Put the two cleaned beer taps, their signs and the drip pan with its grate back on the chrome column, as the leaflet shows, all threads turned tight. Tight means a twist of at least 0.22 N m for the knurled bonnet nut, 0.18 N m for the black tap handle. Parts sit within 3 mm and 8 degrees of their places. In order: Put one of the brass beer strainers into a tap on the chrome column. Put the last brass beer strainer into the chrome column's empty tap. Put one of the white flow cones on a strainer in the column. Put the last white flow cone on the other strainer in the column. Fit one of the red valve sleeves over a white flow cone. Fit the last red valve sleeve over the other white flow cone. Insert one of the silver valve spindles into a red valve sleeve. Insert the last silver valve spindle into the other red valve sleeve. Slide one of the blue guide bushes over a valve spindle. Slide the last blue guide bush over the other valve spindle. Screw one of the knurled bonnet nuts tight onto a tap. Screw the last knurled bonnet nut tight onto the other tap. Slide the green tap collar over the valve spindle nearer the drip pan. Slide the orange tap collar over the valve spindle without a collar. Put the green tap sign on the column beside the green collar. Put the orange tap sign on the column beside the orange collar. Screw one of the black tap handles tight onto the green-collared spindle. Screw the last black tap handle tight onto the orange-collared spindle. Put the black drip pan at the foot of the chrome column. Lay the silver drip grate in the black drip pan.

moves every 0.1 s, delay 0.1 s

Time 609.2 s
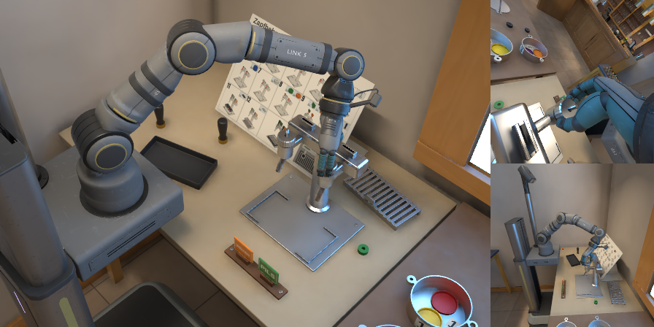C547 R542732466500600499455500411035t512512604i520559606m505560606e475673484

Rt500498500
Rt500497500i500502500m500501500
Rt500497500i500502500m500502500
Rt500495500i500507500m500507500
Rt501494500i500511499m500512499
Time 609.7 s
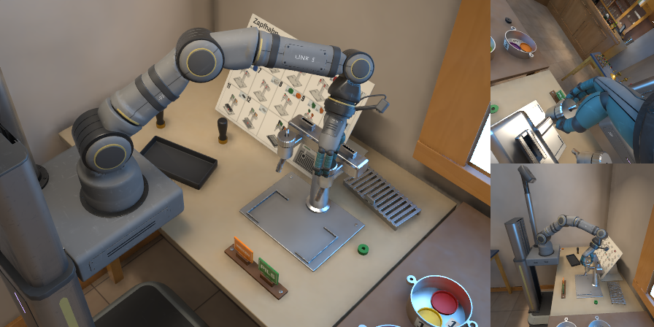C547 R542732467500600500449500414041t511508604i520562606m505563606e476674484

Rt501497500m500509499
Rt501500500
Rt501502500i500502500m500501500
R501499502m500499500
R502499503500497500500
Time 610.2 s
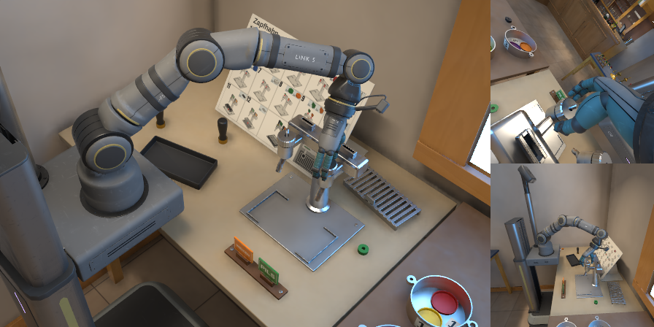C547 R542732467500600500449500414054t513506604i520572605m505573605e476674484

R502499503500480500500
R501500501500460500500
R500499501500445500500
R499499500500440500500
R500499500500439500500
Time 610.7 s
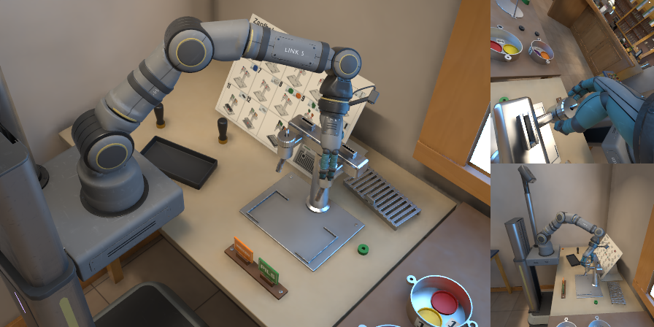C547 R543732467500600500492500400053t513507604i520572605m505572605e466663484

R500500500500438499500
R500500501500438499500
R500500501500442500500
R500499501500459500500
hold
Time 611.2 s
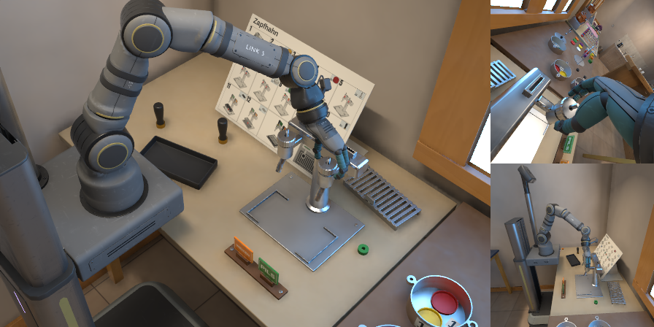C547 R543732467499600500573500431053t513507604i520572605m505572605e451652475

R501500501
R501500500500499500500
hold
hold
R500500500500482500500
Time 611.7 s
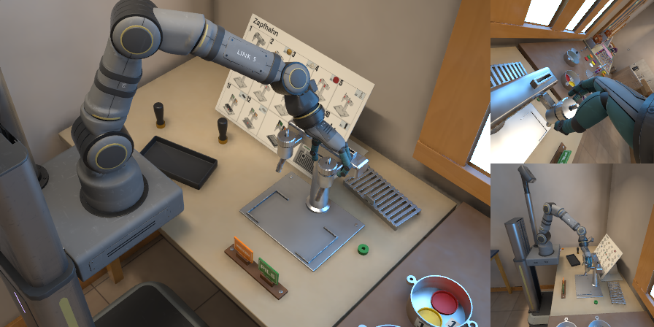C547 R543732467500600500580500440053t513507604i520572605m505572605e450651474

R500501500501463501500
R500501500501452500500
R500499499500454500500
R501499499500457499500
R501499499500457499500
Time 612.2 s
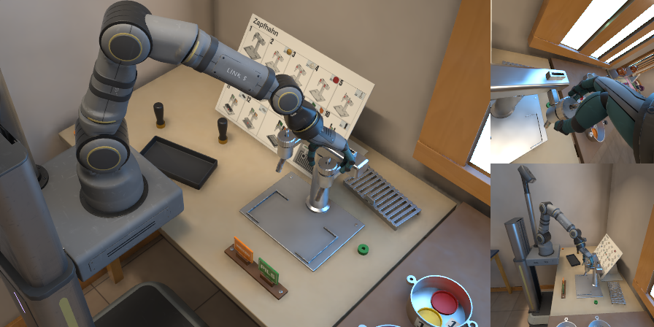C547 R542733468499600500600501494053t513507604i520572605m505572605e447649466

R502499499500456499500
R502499501501453499500
R501499502501448500500e520512468
R501499502501442500500
R501499500501439500500
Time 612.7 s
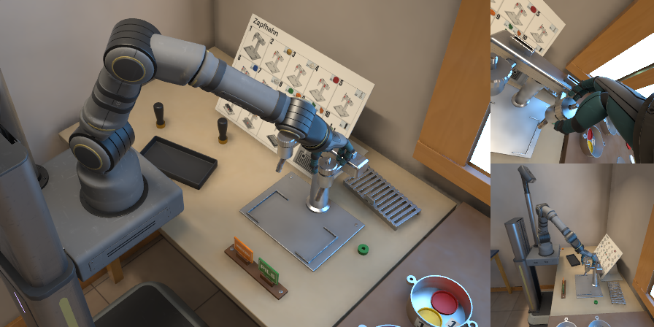C547 R543732468500600499579501561053t513507604i520572605m505572605e453653454

R500500500501437500500
R500500500500438500500
R500501498500443500500
R502501495500461500500
R505501490500480500500
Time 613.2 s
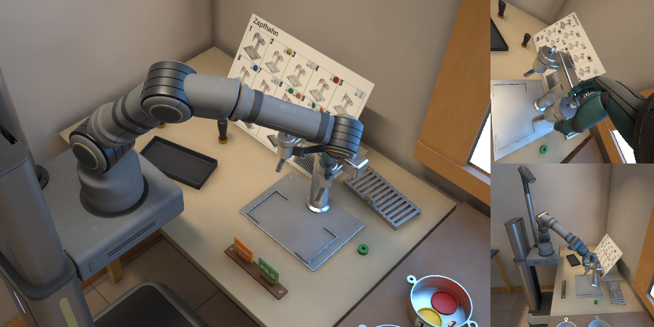C547 R543732467500600500506500600053t513507604i520572605m505572605e469666444

R514500488
R522500485
R522500478
R513501470i499495500
R496500469i499494500
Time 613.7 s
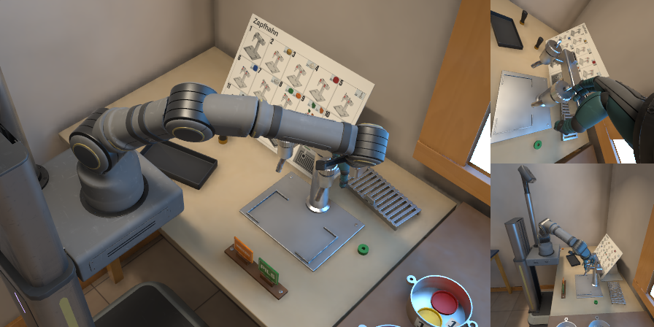C547 R550732459500600500500500600055t513507604i520576605m505572605e476675442

R480500474i500493500
R468500484i501494500
R463500496
R466501511
R472501524i500502500m502505500
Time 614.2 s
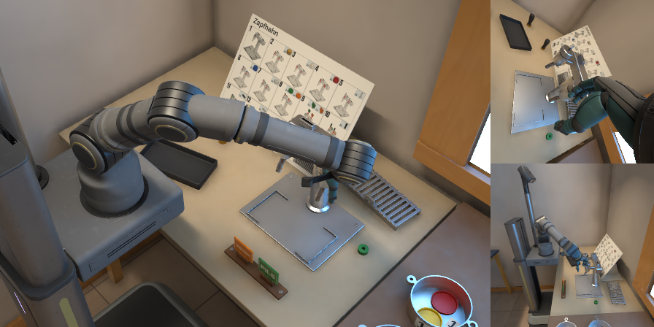C547 R539732452501600500501500600047t513506604i520568605m504564604e467667440

R487501534i500503500m502509501
R504502537m501514501
R522502530m500513501
R533502518m499511501
R538501504
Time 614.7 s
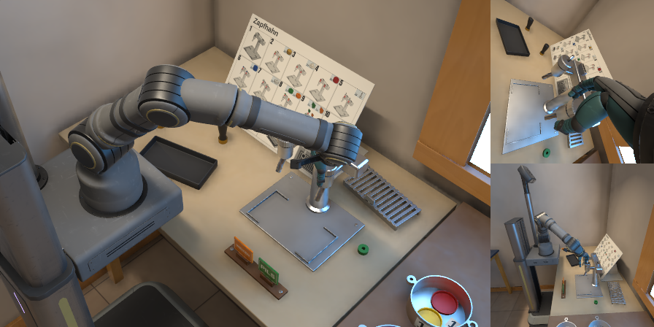C547 R541733464500600500500500600055t513507604i520571605m507577605e468666443

R534500492m498499500
R525500479m498495500
R513500470
R495500469i499495501m500496500
R480500474i500494501m500498500
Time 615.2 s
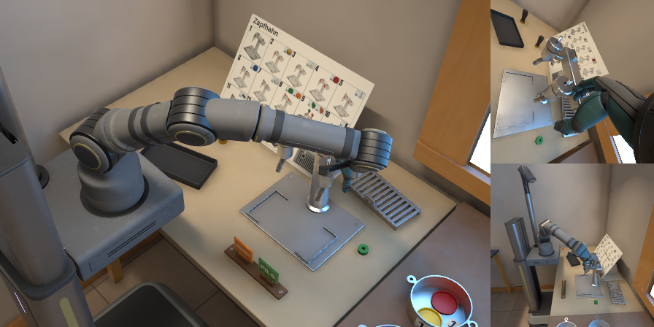C547 R550733456500600500501500600054t513507604i519573605m505573605e476675441

R468500485
R463500496m500499500
R466500511i502500500
R473501525i501502499
R488501535m502508500
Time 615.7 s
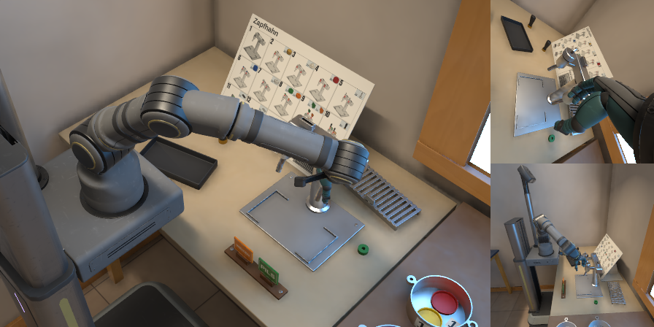C547 R537733454501600500501500600047t513507604i520569606m505562604e465665440

R504502538i500502500m501513501
R522502533m500515501
R531501524t500503500i500498500m500510501
R524502517m499502501
R509501512500498500500m498496500
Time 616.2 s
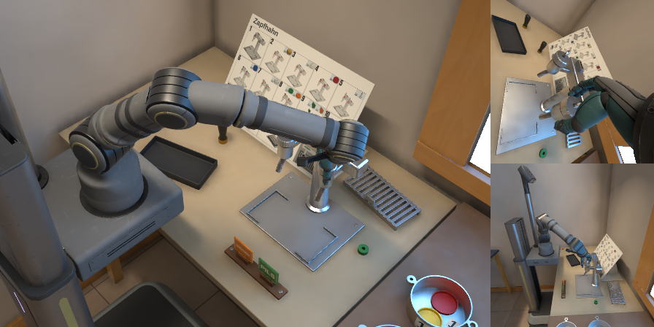C547 R543733466500600500500500600052t513508604i520570605m507576605e470667444

R500501508500488500500m498494500
R498500504500478500500
R500500502500470500500m500496500
R500500501500470500500m500498500
R499500500500479500500
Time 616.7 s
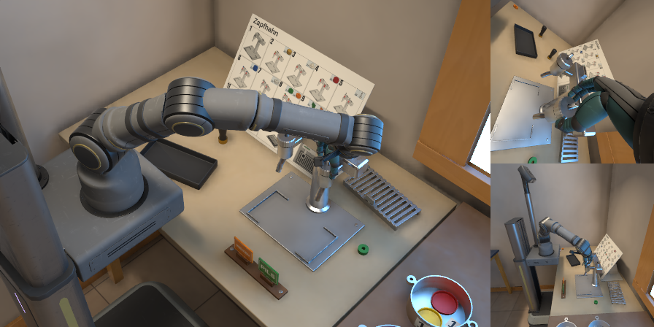C547 R543733468500600500471500596048t513509604i520569605m505570605e476674445

R499500500
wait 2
Ri500499500m500499500
Rt500505500i500495500m500495500
R500499501
Rt500505500i500495500m500495500
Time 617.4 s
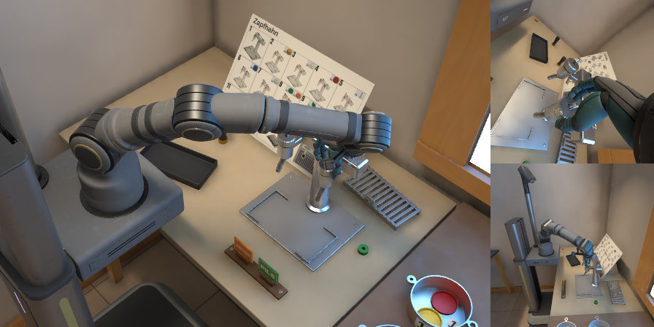C547 R543733468500600500462500593043t513511604i520567605m505567605e478676446

Rt500499500i500495500m500495500
Ri500495500m500495500
Ri500495500m500495500
Ri500495500m500495500
Ri500501500m500495500
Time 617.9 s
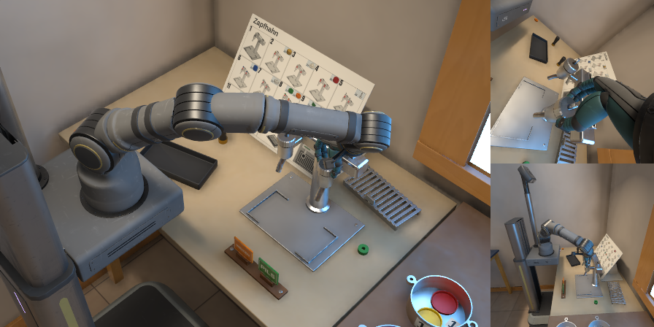C547 R542733468500600500462500593037t513510604i520560605m505559606e478676446

Rt500506500i499498500m500498499
Rt501516498i499494498m500494497
Rt501523496i499489498m500491496
Rt501518497i499492498m500492497
R500499500500508500500t501518497i499491498m499491497
R500499500500521500500
R501499500500534500500
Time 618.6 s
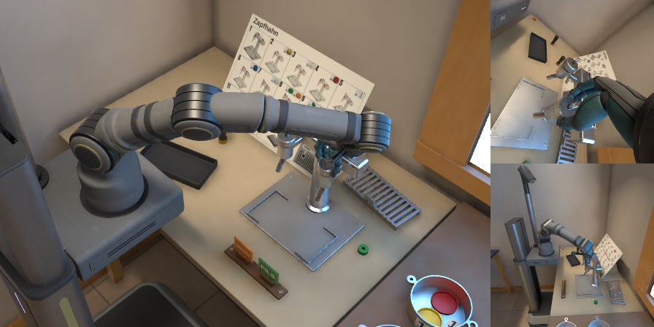C547 R543733468500600500470500595033t512513604i520560605m505558605e476674445

R501499500500540500500t502518497m500491497
R501499501500542500500t502519496i499490498m500490497
R501499501500541500500t502518497i499491498m500491497
R501499501500541500500
R501499500500541500500t503520496i498491498
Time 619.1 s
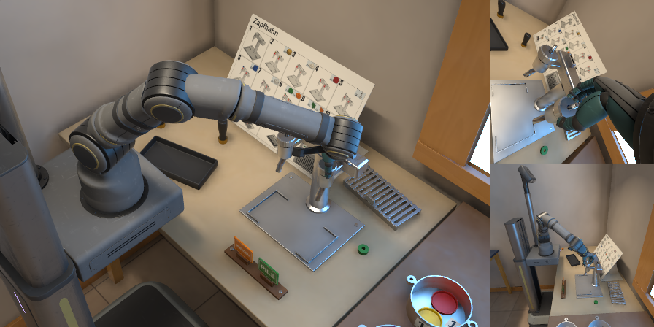C547 R543733468500600500530500595033t512513605i521559605m505558605e464661446

R501499500500541500500t503522495i498490498m500490497
R501499500500541500500t503520496i498491498m500491497
R501499501500541500500t503522495i499490497m500490496
R501499501500541500500t503525494i499488497m499489496
R501499501500541500500t504526494m499488496
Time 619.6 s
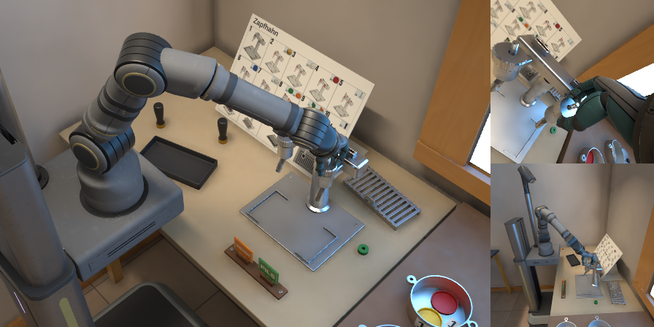C547 R543733467499600500580500560033t512513604i520558605m505558605e454653454

R500500501499541500500
R500500501499541500500
R500500501499541500500
R500500501500541500500
R500500502500541500500
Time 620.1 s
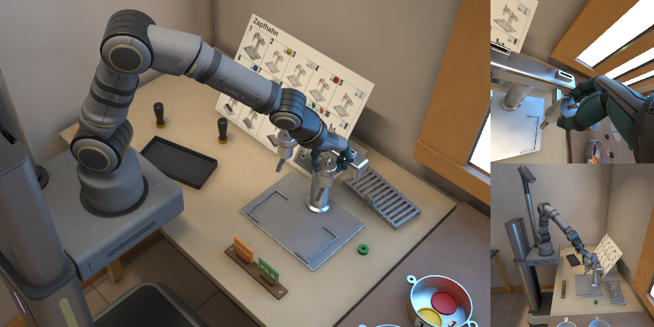C547 R543733467499600500600501503033t511513604i521559605m505558605e448650464

R501500502499541500500
R501499501499542500500
R501499501498542500500t508525494
R501499501498542500500
R501499501498542500500
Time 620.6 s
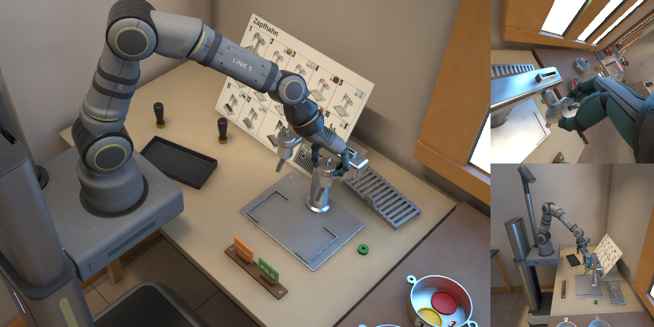C547 R543733467500600501584501445033t509513604i521558605m505559606e450651474

R501499501499542500500
R501499501499542500500t510526494m500487495e521514519
R501499501499542500500
R500499501499537501500
R500499501499528501500t514526494i497489497
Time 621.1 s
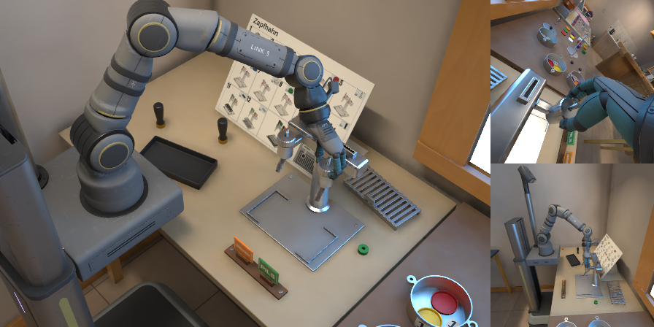C547 R543733467501600501538501408033t506513604i521558605m506560606e458657482

R500499501499520501500
R499499500499516501500t512525493m499484494
R499499500500499500500
hold
R499499500
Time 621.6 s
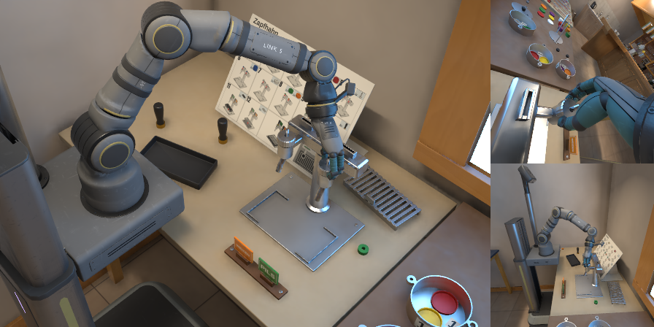C547 R543733467501600501526501404033t512514604i520558605m506560606e460658483

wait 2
Rt508522495i498490497m498486495
Rt504509499i499496499m499494498
Rt500499500i500501500m501500500
Rt500499500i500501500m501501500
Rt500499500i500502500m500502500
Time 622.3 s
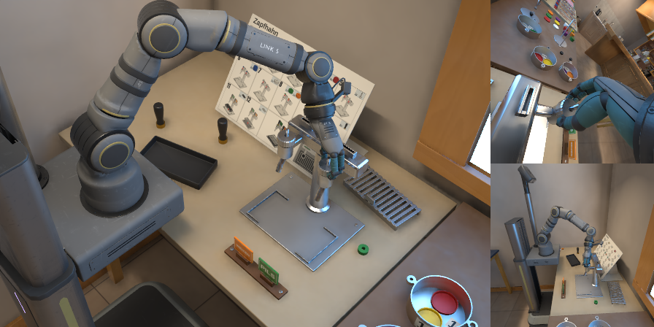C547 R543733467501600501528501404036t512512605i520559605m506561606e460658483

Rt501498500i500502500m500502500
Rt501496500i500505500m500505500
Rt501493499i499512499m500509499
Rt500496500i500510500m499507499
Rt500499500i500506500
R500499500
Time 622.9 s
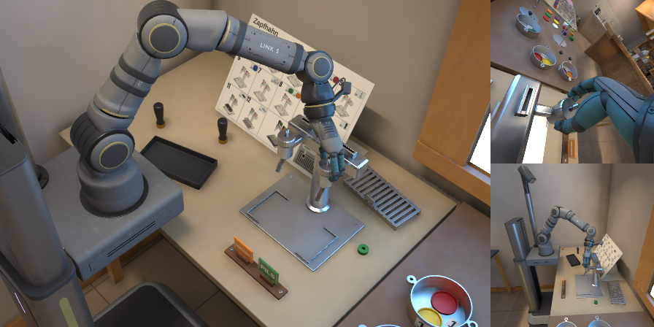C547 R543733467500600501527501404052t513506604i520571605m506570605e460658483

R500490500t500502500
R500479500t500502500i500498500m500498500
R503470497500497500500t500506500i500495500m500495500
R507468494501494500500
R513474488502488501500t500505500i500495500m500495500
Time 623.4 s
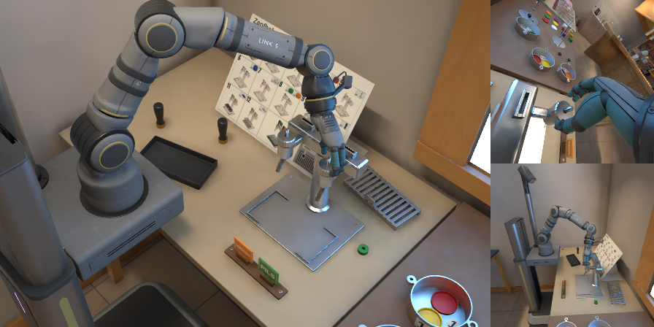C547 R543726466501600501529501404046t513510604i520568605m506568605e458657481

R518484484503482501500t500504500i499498500m500498500
R522493481503478502500t499500500i500499500
R523499480503476501500t500504500i500497500m500497500
R523502479503476502500t500501500i500499500m500499500
R523504480503476501500
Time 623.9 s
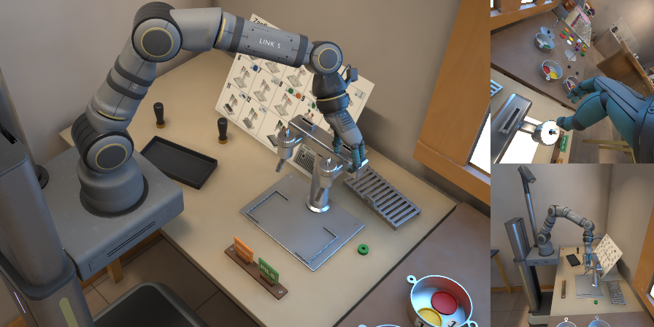C547 R551721459497600505554506416037t513514604i520564605m506564605e460656476

R523506480502476501500t500499500i500501500m500501500
R523508481502476501500
R522509481501476501500
R521511482501476501500
R520513483501476500500
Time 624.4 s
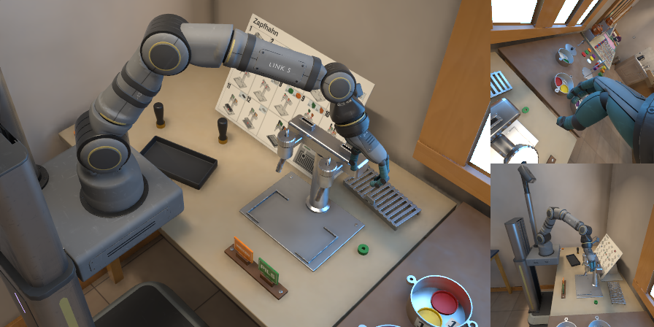C547 R561724451493600506580509440038t513514604i520565605m506564605e466659468

R520514484501476499500
R519517485500476499500
R518520486500476499500
R516523487500476498500
R515525488501476498500
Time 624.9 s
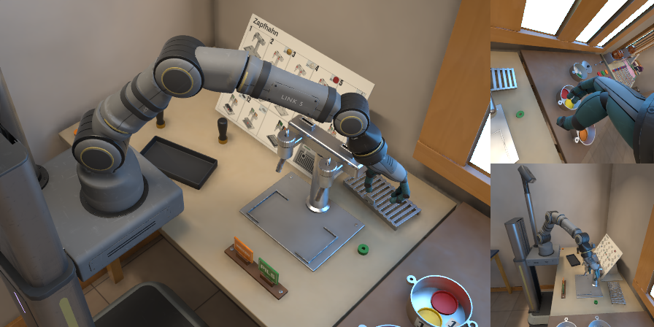C547 R569731444491600504596509472038t513514604i520565605m506564605e472665458

R512528490501476497500
R510532491501476498500
R507535494501476497500
R505537497501476497500
R503539502501476497500
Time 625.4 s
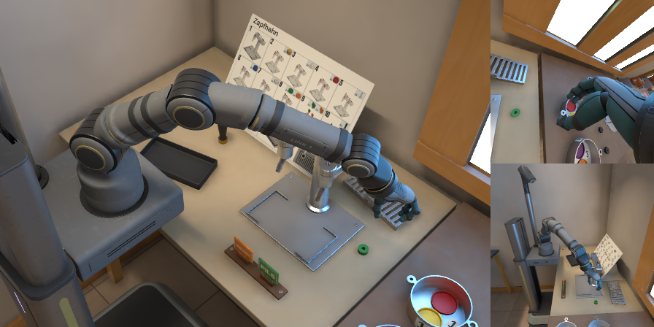C547 R573745440494600503600506508038t513514604i520565605m506564605e477674446

R500542506500476498500
R498544512500476498500
R495545517500476498500
R493547523500476497500
R491548527500476497500
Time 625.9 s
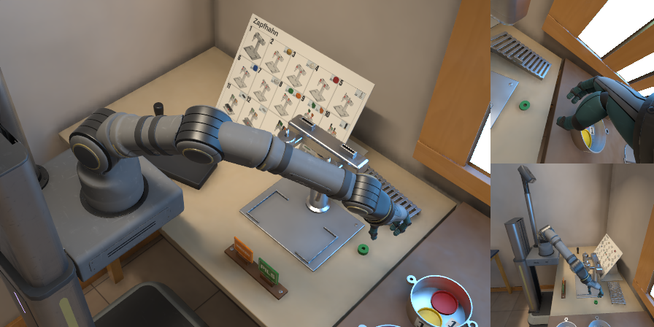C547 R573763444496600501591503542038t513514604i520565605m506564605e481687438

R490551531499477497500
R490552531499479497500
R492548525499484498500
R495540515
R498526506
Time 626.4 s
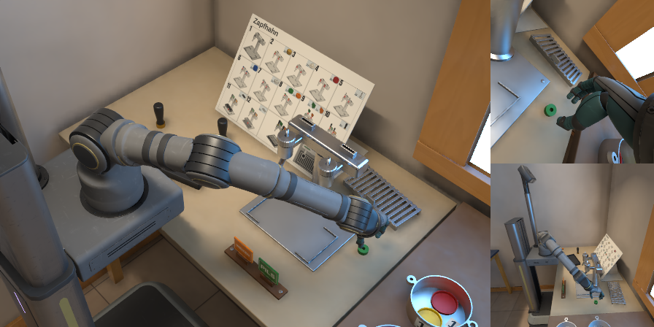C547 R570784456500600500574500568038t513514604i520565605m506564605e484700436

hold
hold
R500500500
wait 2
R501506500
R501513501t500502500i500498500m500498500
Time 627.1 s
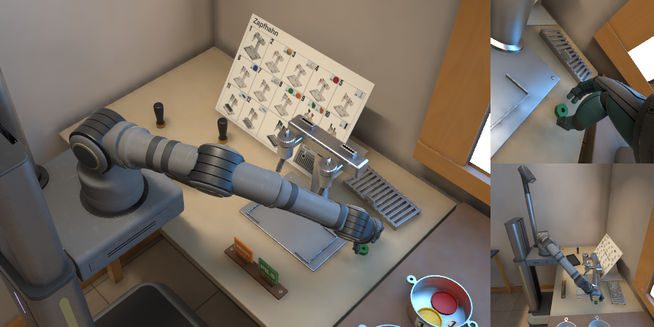C547 R569790456500600500573500568038t513514604i520565605m506564605e485703436

R501514501t500505500i500495500m500495500
R500509501i500495500
Rt500505500i500495500m500495500
Rt500504500i500495500m500495500
Rt500504500i500495500m500495500
